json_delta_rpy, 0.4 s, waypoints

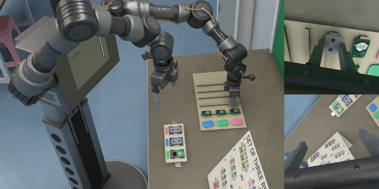R 457 8 421, 0 0 -100, 0 100 0, 110. L 551 455 26, 0 0 -100, 43 -90 0, 31. Camera 986 -834 1349, -44 59 -68, 85 52 -11

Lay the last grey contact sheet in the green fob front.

{"right": {"position": {"x": 0.0, "y": -0.1, "z": 0.0}, "rotation": {"roll": 0.0, "pitch": 0.0, "yaw": -0.1}}, "left": {"position": {"x": -3.2, "y": -13.5, "z": 17.5}, "rotation": {"roll": 0.0, "pitch": 0.0, "yaw": 0.5}, "grip": 0.27}}
